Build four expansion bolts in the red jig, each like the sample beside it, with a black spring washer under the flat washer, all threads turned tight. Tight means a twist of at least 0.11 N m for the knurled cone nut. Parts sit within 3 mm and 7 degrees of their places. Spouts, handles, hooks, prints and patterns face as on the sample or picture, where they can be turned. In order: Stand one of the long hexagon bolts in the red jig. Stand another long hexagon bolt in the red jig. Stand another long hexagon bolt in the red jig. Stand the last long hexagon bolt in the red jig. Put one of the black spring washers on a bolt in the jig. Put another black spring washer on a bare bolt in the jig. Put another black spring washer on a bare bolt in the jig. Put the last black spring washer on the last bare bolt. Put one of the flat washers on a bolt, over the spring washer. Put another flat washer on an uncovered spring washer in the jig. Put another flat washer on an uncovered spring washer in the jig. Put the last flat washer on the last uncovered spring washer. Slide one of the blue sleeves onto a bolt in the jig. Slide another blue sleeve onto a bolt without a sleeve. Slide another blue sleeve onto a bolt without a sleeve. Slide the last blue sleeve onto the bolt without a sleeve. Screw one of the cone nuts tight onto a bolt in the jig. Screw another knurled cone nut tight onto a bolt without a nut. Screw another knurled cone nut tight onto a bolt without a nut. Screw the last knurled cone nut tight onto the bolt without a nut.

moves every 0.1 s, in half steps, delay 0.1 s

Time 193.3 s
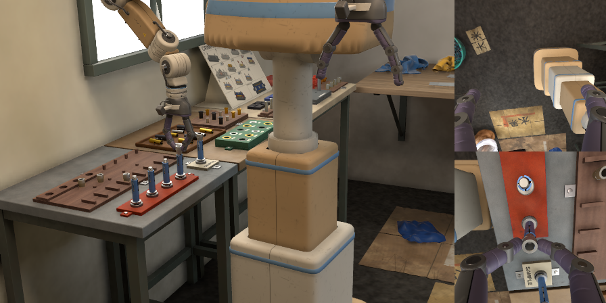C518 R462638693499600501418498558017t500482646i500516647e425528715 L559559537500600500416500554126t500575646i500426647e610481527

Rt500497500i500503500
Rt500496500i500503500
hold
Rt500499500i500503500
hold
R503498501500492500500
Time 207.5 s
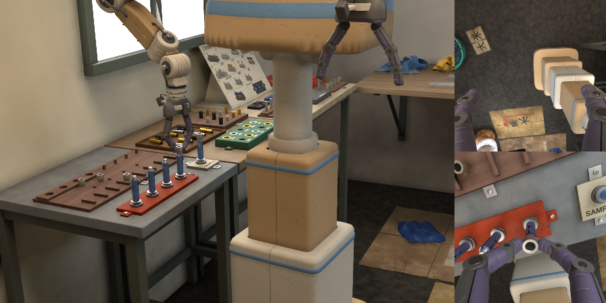C518 R462638693498600500581501559015t500484646i500516647e423529712 L559559537500600500416500554126t500575646i500426647e610481527

R503498501498602501500e496500497
R503498501498604501500
R503498501498606501500
R501498502497602499500
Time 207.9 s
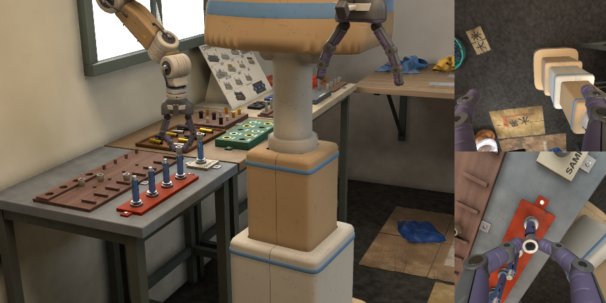C518 R462638693498600500599502485015t500484646i500516647e423530712 L559559537500600500416500554126t500575646i500426647e610481527

R501498502497602499500
R503498501498604501500
R503498501498604501500
R503498501498604501500
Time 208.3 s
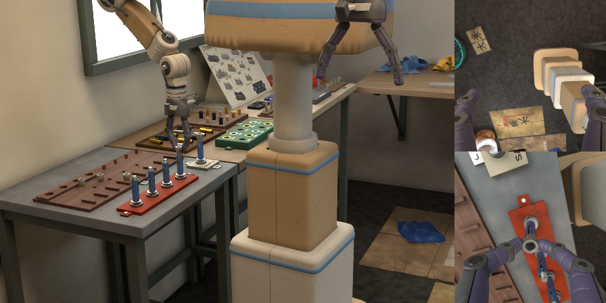C518 R462638693498600500560501420015t500484646i500516647e424529713 L559559537500600500416500554126t500575646i500426647e610481527

R501498502498602501500
R503498501498606501500
R503498501498604501500
R503498501497602499500
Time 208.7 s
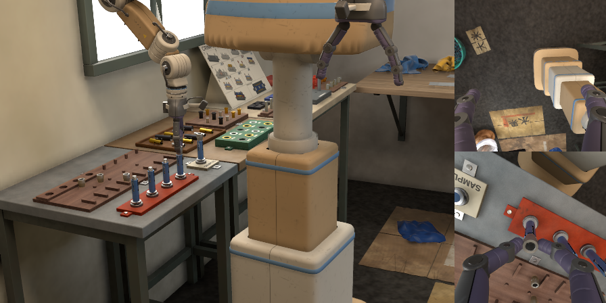C518 R462638693498600501485500401015t500484646i500516647e424529714 L559559537500600500416500554126t500575646i500426647e610481527

R501498502497604499500
R501498502498602501500
R501498502498604501500e498500496
R503498501498604501500
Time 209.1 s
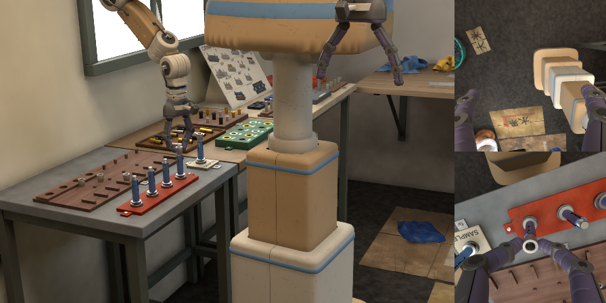C518 R462638693499600500420499440015t500484646i500516647e425529714 L559559537500600500416500554126t500575646i500426647e610481527

R500498500498604501500
R501498502498602501500
R503498501498604501500
R503498501498594501500
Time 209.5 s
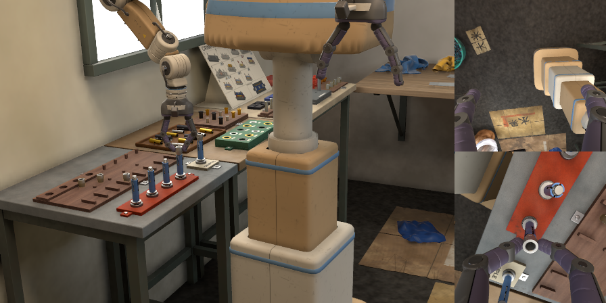C518 R462638693499600500401499515015t500484646i500516647e425529714 L559559537500600500416500554126t500575646i500426647e610481527

R503498501500560500500
R501498502500522500500
hold
hold
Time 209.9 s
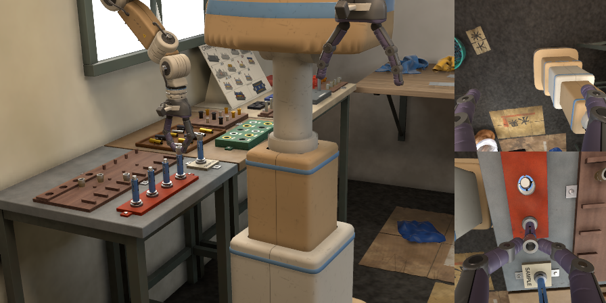C518 R462639693499600501418499557015t500484646i500516647e425529715 L559559537500600500416500554126t500575646i500426647e610481527

Rt500505498i500493498
Rt500502499i500498499
Rt500499500i500501500
Rt500497500i500503500
Rt500495500i500505500
Ri500504500
Ri500502500
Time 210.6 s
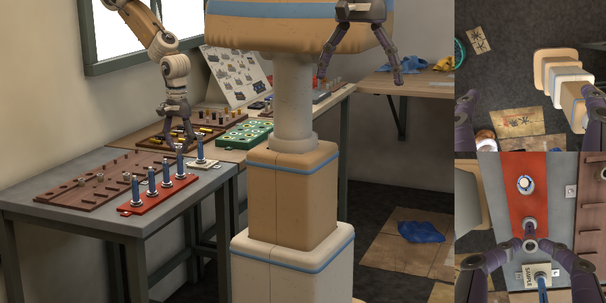C518 R462638693499600500418499557021t500481646i500519647e425529715 L559559537500600500416500554126t500575646i500426647e610481527

hold
R503498501500492500500
R503498501500454500500
R503498501500414500500
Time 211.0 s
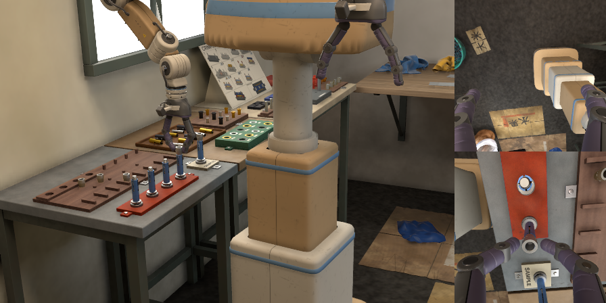C518 R462639693499600500417499555026t500478646i500521647e425529715 L559559537500600500416500554126t500575646i500426647e610481527

R503498501502396499500
R503498501503392501500
R500496500501392502500
R503496501502392499500
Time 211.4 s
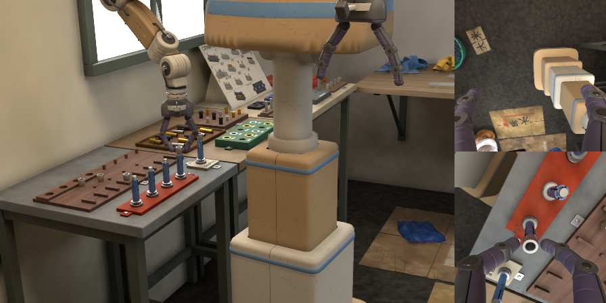C518 R462639693498600501401498487026t500478646i500521647e425529715 L559559537500600500416500554126t500575646i500426647e610481527

R503498501502390499500
R501498502502394499500
R503498501502392499500
R503498501502392499500e493502490
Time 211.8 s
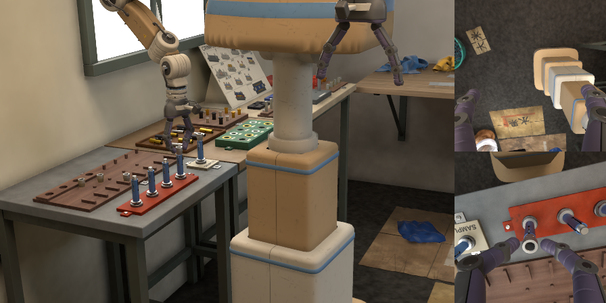C518 R462638693498600500441499419026t500478646i500521647e425529714 L559559537500600500416500554126t500575646i500426647e610481527

R503498501502392499500
R501498502502392499500
R501498502502392499500
R503498501500392500500
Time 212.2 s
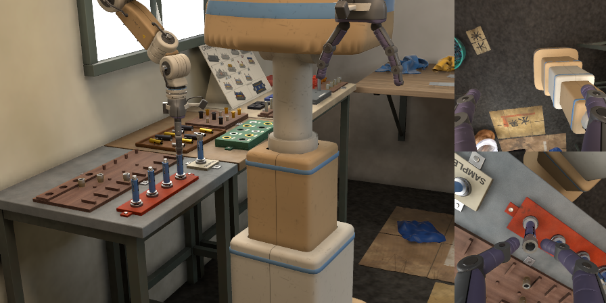C518 R462638693499600501519501402026t500478646i500521647e424529713 L559559537500600500416500554126t500575646i500426647e610481527

R503498501500394500500
R503498501503392501500
R501498502503392501500
R503498501502396499500
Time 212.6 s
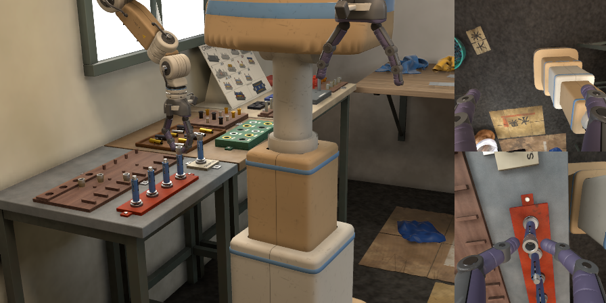C518 R462639693498600501585502447026t500478646i500521647e423529712 L559559537500600500416500554126t500575646i500426647e610481527

R503498501502394499500
R503496501502392499500
R503496501500392500500
R501498502500392500500
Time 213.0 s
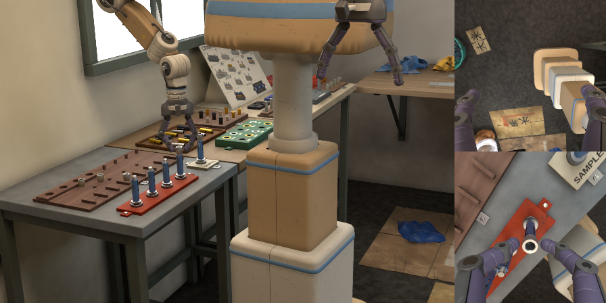C518 R462638693499600501597501524026t500478646i500521647e423529712 L559559537500600500416500554126t500575646i500426647e610481527

R501498502502390499500
R501498502503394501500e495502491
R503498501501394502500
R503498501500398500500
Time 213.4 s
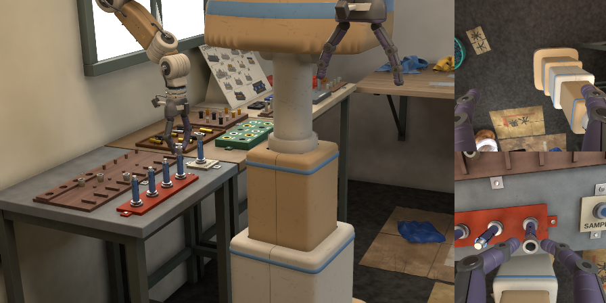C518 R462638693499600501550500587026t500478646i500521647e423530711 L559559537500600500416500554126t500575646i500426647e610481527

R503498501502438499500
R501498502500476500500
hold
hold
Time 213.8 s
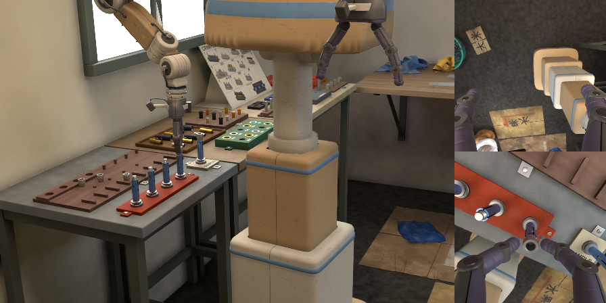C518 R462638693499600500503500600026t500478646i500521647e422530710 L559559537500600500416500554126t500575646i500426647e610481527

R503498501t500506500i500494500
hold
Rt500506500i500494500
Rt500501500i500497500
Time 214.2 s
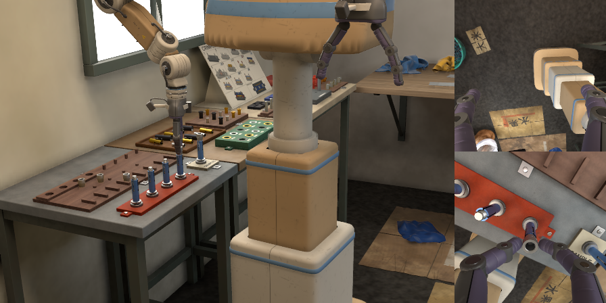C518 R462638693498600500503500600019t500482646i500518647e422530710 L559559537500600500416500554126t500575646i500426647e610481527

Rt500504498i500494497
Rt500506497i500490496
R503498501500508500500i500491496
R503498501500544500500t500507498i500491497
